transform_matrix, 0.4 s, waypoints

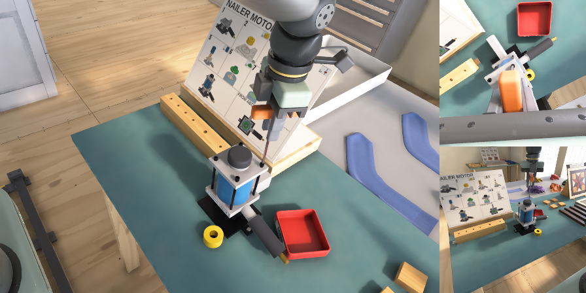R 567 -88 1098, 0 0 -100, -47 -88 0, 19. Camera 200 -342 1474, 49 51 -71, 78 -62 9
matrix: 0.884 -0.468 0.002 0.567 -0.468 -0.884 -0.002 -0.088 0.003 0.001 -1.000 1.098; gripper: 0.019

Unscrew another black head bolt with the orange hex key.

matrix: 0.202 -0.979 -0.001 0.569 -0.979 -0.202 0.003 -0.088 -0.003 0.001 -1.000 1.097; gripper: 0.000
